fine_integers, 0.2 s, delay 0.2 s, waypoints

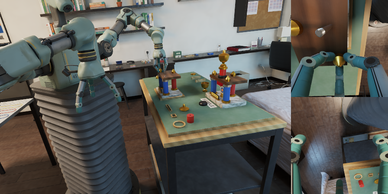R 354 -146 233, 0 0 -100, 0 100 0, 142, tips 0 -82 147, 71 41 147, -71 41 147. L 259 531 177, 0 0 -100, -38 -92 0, 20, tips 0 17 146, 16 -9 146, -15 -9 146. Base. Camera 845 -537 463, -53 76 -37, 84 53 -10
35418,-14628,23347,-29,-31389,-4,14210,0,-8183,14668,7071,4081,14674,-7070,4080,14674,25876,53057,17732,-30774,6141,-24,1989,0,1747,14619,1615,-934,14630,-1534,-885,14592,0,0,0

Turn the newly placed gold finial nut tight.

35400,-14689,23346,-22,-31397,-23,14210,0,-8180,14669,7068,4079,14675,-7068,4079,14675,25786,53219,17937,-28182,13767,93,531,0,537,14112,211,176,13821,-120,-263,13876,1,13,0
